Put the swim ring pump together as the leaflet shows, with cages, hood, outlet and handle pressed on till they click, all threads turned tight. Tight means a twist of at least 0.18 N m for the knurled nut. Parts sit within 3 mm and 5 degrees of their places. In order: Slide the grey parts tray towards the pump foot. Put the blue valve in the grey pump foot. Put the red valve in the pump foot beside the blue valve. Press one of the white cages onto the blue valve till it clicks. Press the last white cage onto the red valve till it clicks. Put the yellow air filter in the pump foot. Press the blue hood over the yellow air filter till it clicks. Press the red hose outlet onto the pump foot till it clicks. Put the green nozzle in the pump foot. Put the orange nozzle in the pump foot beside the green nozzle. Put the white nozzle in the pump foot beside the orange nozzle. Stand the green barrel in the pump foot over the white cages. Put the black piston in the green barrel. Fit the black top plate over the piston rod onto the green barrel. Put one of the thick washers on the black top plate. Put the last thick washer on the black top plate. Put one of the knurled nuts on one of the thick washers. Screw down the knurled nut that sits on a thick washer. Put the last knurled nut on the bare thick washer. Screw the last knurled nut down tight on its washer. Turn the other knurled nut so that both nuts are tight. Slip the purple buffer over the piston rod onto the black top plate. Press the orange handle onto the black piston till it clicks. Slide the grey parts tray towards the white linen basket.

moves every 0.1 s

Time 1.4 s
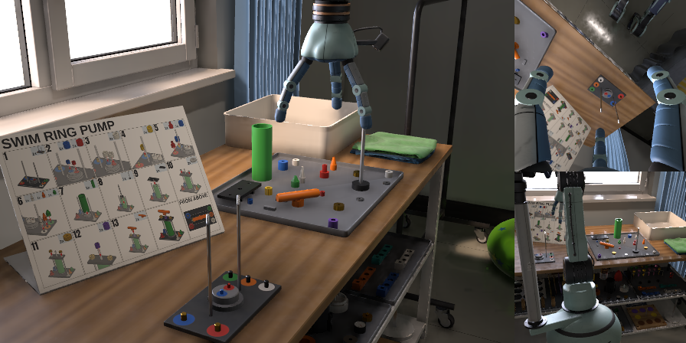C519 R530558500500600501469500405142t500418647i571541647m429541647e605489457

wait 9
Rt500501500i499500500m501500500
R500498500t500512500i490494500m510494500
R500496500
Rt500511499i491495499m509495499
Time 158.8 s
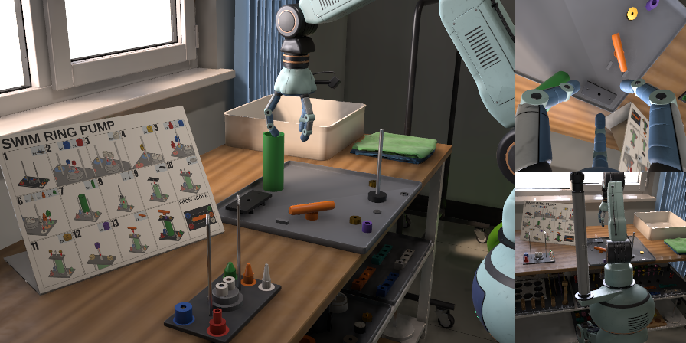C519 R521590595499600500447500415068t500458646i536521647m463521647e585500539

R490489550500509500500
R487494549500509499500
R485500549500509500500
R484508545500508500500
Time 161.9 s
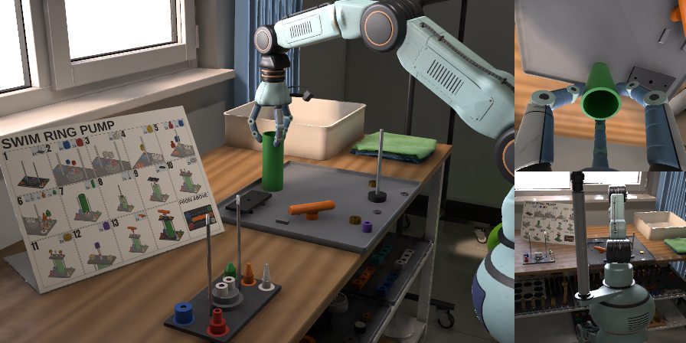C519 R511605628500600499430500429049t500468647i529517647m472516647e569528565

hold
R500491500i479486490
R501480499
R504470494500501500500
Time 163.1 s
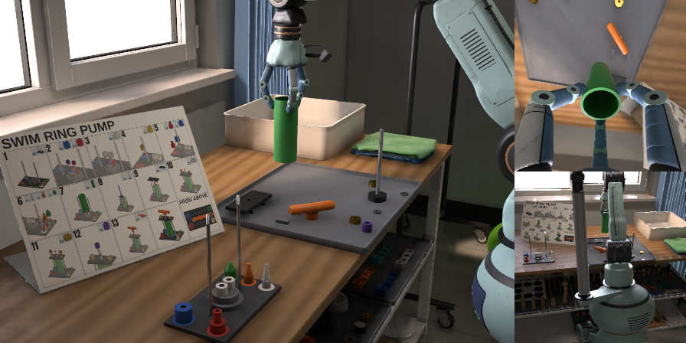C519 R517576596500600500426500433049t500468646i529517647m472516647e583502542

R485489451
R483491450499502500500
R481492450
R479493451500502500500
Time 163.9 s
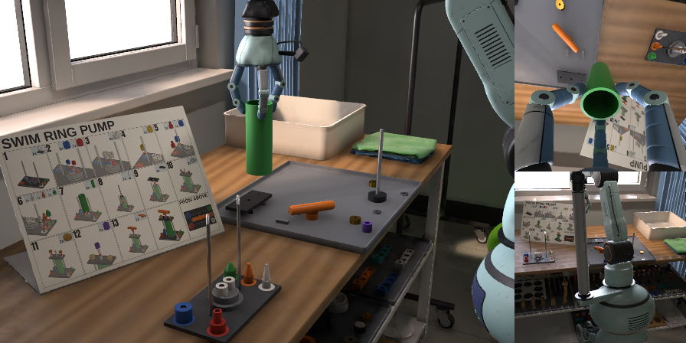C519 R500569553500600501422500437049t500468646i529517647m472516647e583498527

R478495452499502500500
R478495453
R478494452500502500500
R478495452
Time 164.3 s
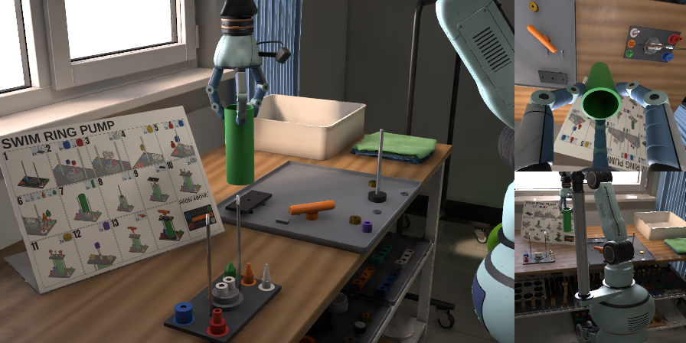C519 R490567532500600501420501439049t500468646i529517647m472516647e577500522

R477496453499502501500i480485491
R477496452
R478496453499501500500
R479498452499502500500
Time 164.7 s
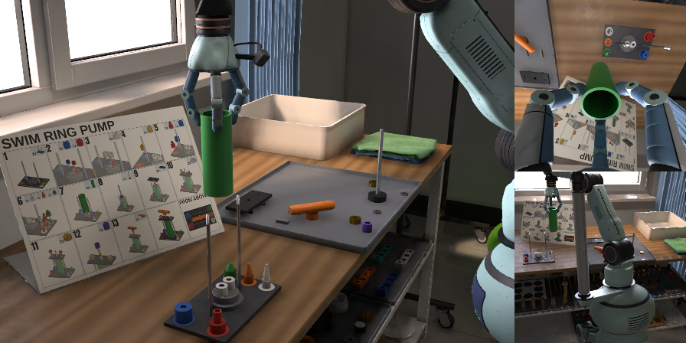C519 R480565511500600500419500441049t500467647i529516647m473516647e568506515

R481501451
R488507451500502500500
R496513452500502500500
R510522459
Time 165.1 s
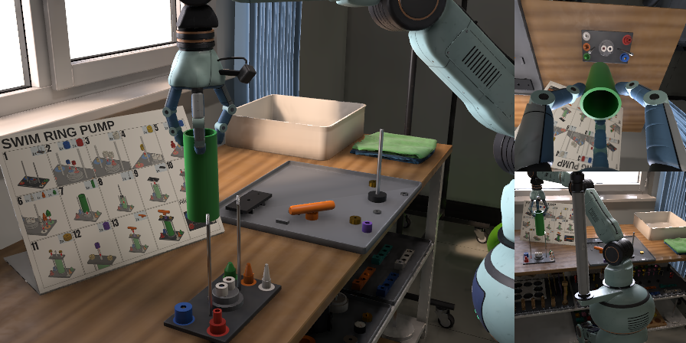C519 R476569489500600500417500444049t500467647i529516647m473516647e561513506

R521529468499502501500
R523533479
R518535486500501500500
R511533492500501500500
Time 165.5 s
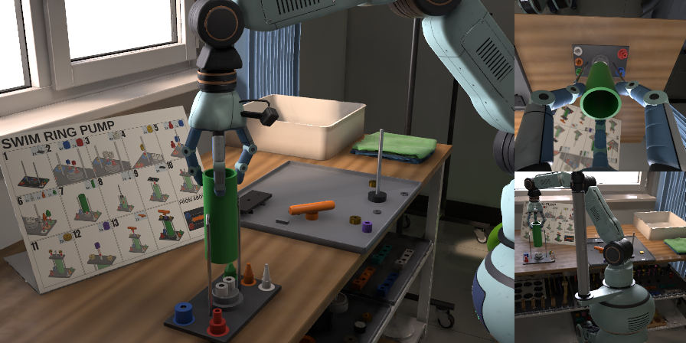C519 R485584481500600500416500445049t500467647i529516647m473516647e568507504

R505528496
R502520499
R501514500
R500507500
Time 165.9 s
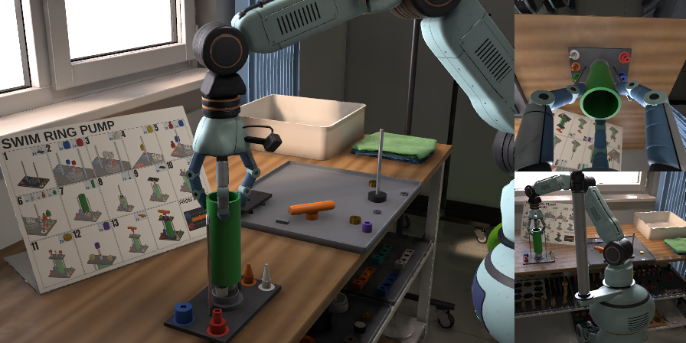C519 R486592480500600500416500446049t500467647i529516647m473516647e567508504

R500502500
R500500500500501500500
hold
hold
R500500500
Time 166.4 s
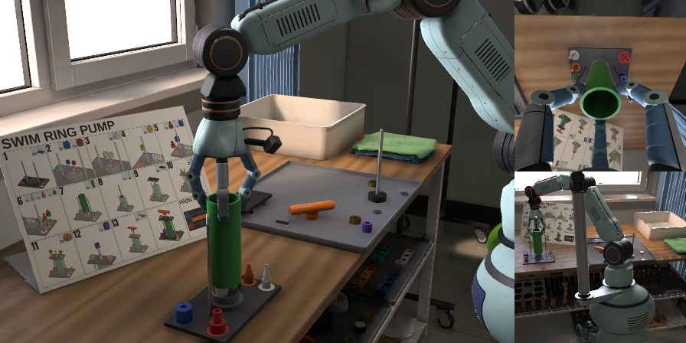C519 R486593480500600500416500446049t500467647i529516647m473516646e567508504

R500501501499500500500
R500503502
R500503502499500500500
R500503501
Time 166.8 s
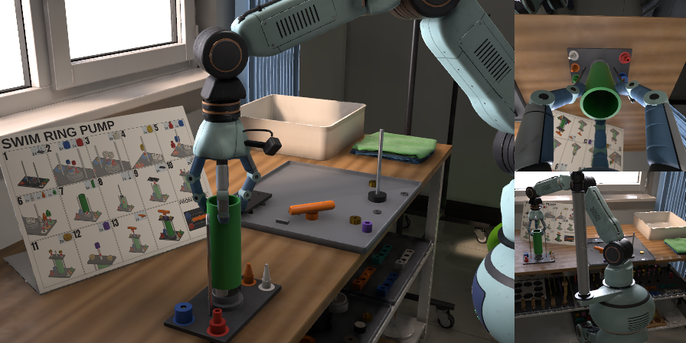C519 R486594481500600499416499447049t500467647i529516647m473516646e567508505

R500503501i479487491m519488492
R500504500
R500505500
R500505500
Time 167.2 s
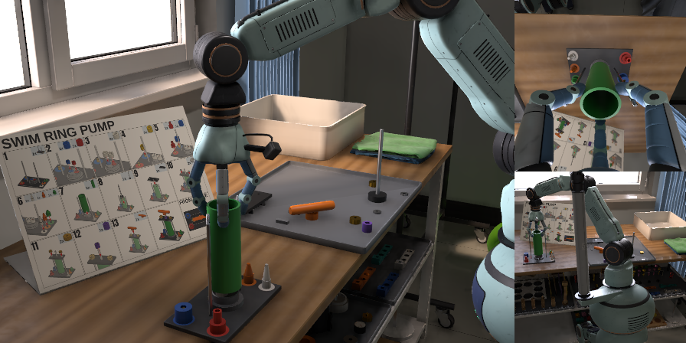C519 R486596481500600499416499446049t500467647i529517647m472516647e566508505

R500505500
R500505500
R500505500
R500504500
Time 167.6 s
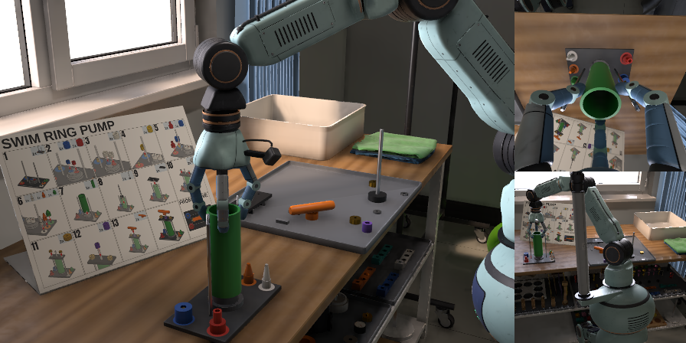C519 R486598481500600499416499446049t500467647i529517647m472516647e566509504

R500504500
R500505500
R500505500
R500505500
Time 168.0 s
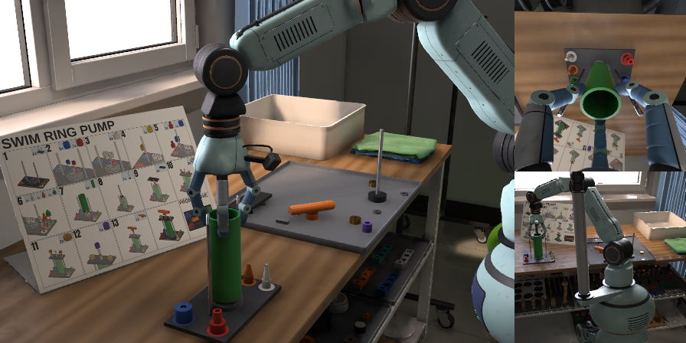C519 R486600481500600499416499446049t500467647i529517647m472516647e565509504

R500504500
R500504500
hold
hold
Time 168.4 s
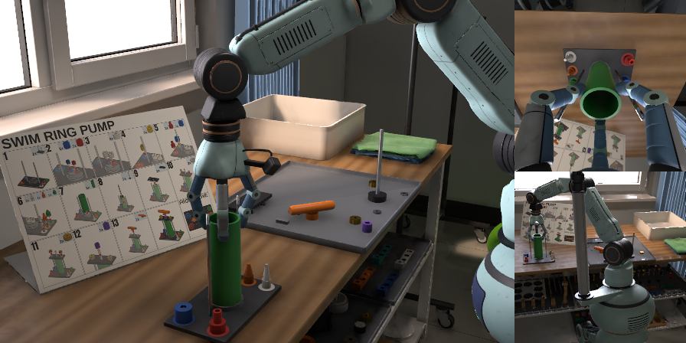C519 R486602481500600499416499446050t500467647i529517647m472516647e565510504

hold
R500500500t500509497i489492496m510494496
Rt500500499i499500500m501500500
Rt500498500i502501500m498501500
Rt500496500i503502500m497502500
Rt500494500i505503500m494504500
Rt500494500i505503500m494503500
Rt500497500i503502500m496502500
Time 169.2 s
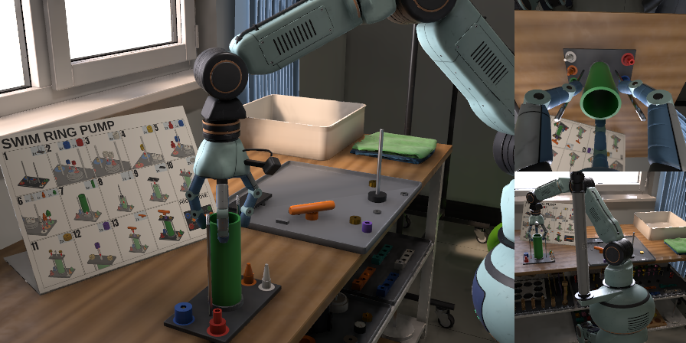C519 R486602481500600499416499446062t500460646i534519647m467519647e565510504

Ri501501500
hold
hold
R500494500
R500488500
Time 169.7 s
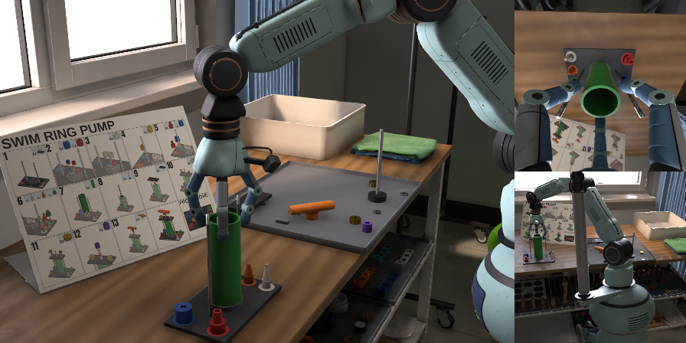C519 R486600481500600499416499446065t500460646i535520647m465520647e565510504

R501484500
R500484500
R500490500
R500497500
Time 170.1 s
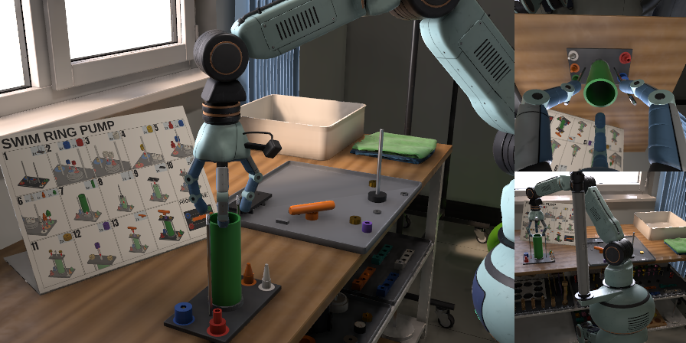C519 R486595481500600499416499446065t500460646i535520647m465520647e567508505

hold
hold
R503491502t500512500i489494500m511494500
R507482505
R517476511t500512500i489494500m511494500
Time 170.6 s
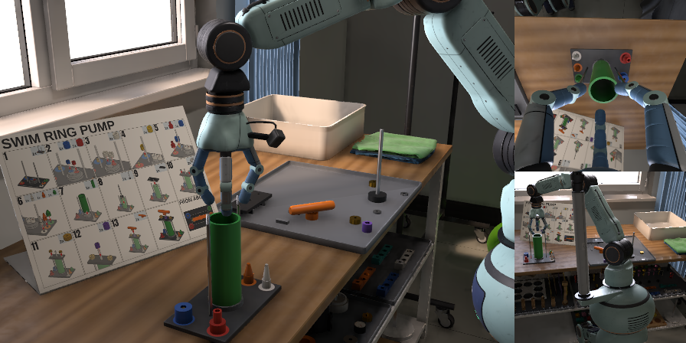C519 R488590482500600499416499446045t500470647i527516647m474515647e569506505

R527476519t500512500i489493500m511494500
R534479528t500503500i496497499m504498499
R537484534500499499500t500508498i489494496m510494496
R536488539t500502499i497498499m503498499
